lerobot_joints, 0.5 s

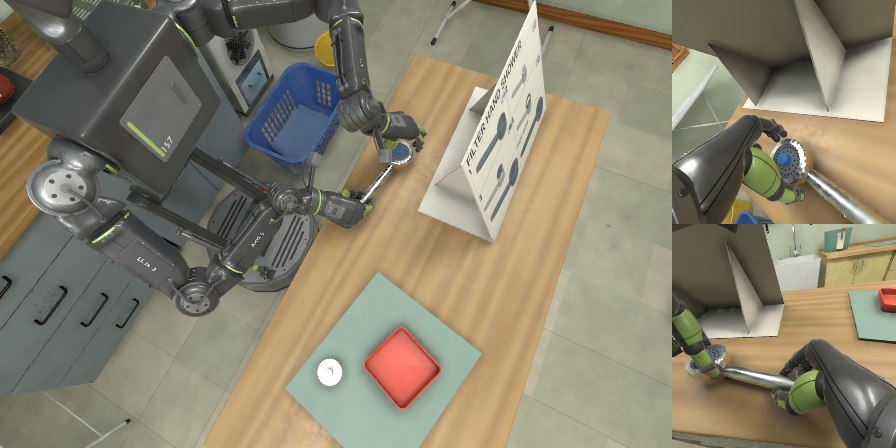R joints 39 18 -60 107 8 -67 101, 504 64 16, 20 66 -72, 96 -29 0, 9, tips 15 30 124, 15 64 125, 6 45 63, -10 43 56, -22 42 51. L joints 85 36 -94 98 49 -94 106, 548 202 46, 0 0 -100, -73 -68 0, 80, tips 15 1 125, 24 -94 126, 6 -94 125, -10 -40 65, -21 -39 59. Torso joints 403. Base. Camera 630 -249 783, -21 27 -94, 92 38 -9
{"right_j1.pos": 38.6, "right_j2.pos": 18.0, "right_j3.pos": -59.5, "right_j4.pos": 107.2, "right_j5.pos": 8.0, "right_j6.pos": -66.9, "right_j7.pos": 100.8, "right_grip.pos": 10, "right_thumb_x.pos": 15.2, "right_thumb_y.pos": 30.1, "right_thumb_z.pos": 124.2, "right_index_x.pos": 15.0, "right_index_y.pos": 64.4, "right_index_z.pos": 125.1, "right_middle_x.pos": 6.3, "right_middle_y.pos": 44.7, "right_middle_z.pos": 62.9, "right_ring_x.pos": -9.9, "right_ring_y.pos": 42.8, "right_ring_z.pos": 55.8, "right_little_x.pos": -21.9, "right_little_y.pos": 42.1, "right_little_z.pos": 50.8, "left_j1.pos": 85.2, "left_j2.pos": 36.2, "left_j3.pos": -94.2, "left_j4.pos": 98.4, "left_j5.pos": 49.4, "left_j6.pos": -94.0, "left_j7.pos": 106.1, "left_grip.pos": 83, "left_thumb_x.pos": 15.1, "left_thumb_y.pos": 0.6, "left_thumb_z.pos": 124.7, "left_index_x.pos": 24.1, "left_index_y.pos": -94.1, "left_index_z.pos": 125.7, "left_middle_x.pos": 6.5, "left_middle_y.pos": -94.2, "left_middle_z.pos": 125.5, "left_ring_x.pos": -9.6, "left_ring_y.pos": -40.1, "left_ring_z.pos": 65.5, "left_little_x.pos": -21.2, "left_little_y.pos": -39.1, "left_little_z.pos": 59.4, "t1.pos": 402.6, "forward.pos": 0.0, "left.pos": 0.0, "turn_left.pos": 0.0}

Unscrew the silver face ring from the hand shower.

{"right_j1.pos": 38.6, "right_j2.pos": 18.0, "right_j3.pos": -59.5, "right_j4.pos": 107.2, "right_j5.pos": 8.1, "right_j6.pos": -66.9, "right_j7.pos": 100.8, "right_grip.pos": 0, "right_thumb_x.pos": 16.5, "right_thumb_y.pos": 40.2, "right_thumb_z.pos": 122.0, "right_index_x.pos": 16.9, "right_index_y.pos": 54.7, "right_index_z.pos": 122.7, "right_middle_x.pos": 6.3, "right_middle_y.pos": 44.7, "right_middle_z.pos": 62.9, "right_ring_x.pos": -10.0, "right_ring_y.pos": 43.0, "right_ring_z.pos": 55.7, "right_little_x.pos": -21.6, "right_little_y.pos": 42.1, "right_little_z.pos": 50.7, "left_j1.pos": 84.9, "left_j2.pos": 51.8, "left_j3.pos": -93.9, "left_j4.pos": 103.4, "left_j5.pos": 57.9, "left_j6.pos": -55.7, "left_j7.pos": 48.8, "left_grip.pos": 83, "left_thumb_x.pos": 14.9, "left_thumb_y.pos": 0.6, "left_thumb_z.pos": 124.7, "left_index_x.pos": 24.1, "left_index_y.pos": -94.5, "left_index_z.pos": 125.7, "left_middle_x.pos": 6.5, "left_middle_y.pos": -94.0, "left_middle_z.pos": 125.5, "left_ring_x.pos": -9.6, "left_ring_y.pos": -40.2, "left_ring_z.pos": 65.7, "left_little_x.pos": -20.9, "left_little_y.pos": -38.8, "left_little_z.pos": 59.5, "t1.pos": 402.2, "forward.pos": 0.0, "left.pos": 0.0, "turn_left.pos": 0.0}
